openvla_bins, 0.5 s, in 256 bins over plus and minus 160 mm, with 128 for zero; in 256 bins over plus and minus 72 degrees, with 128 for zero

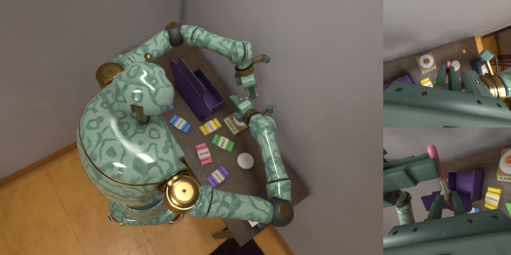R 177 -113 1099, -39 -56 73, 39 62 68, 23. L 251 -136 1068, 39 63 68, 0 73 -68, 8. Base. Camera 1200, 8 -40 -91

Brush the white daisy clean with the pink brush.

128 128 128 128 128 128 40 128 128 128 128 128 128 12 128 128 128
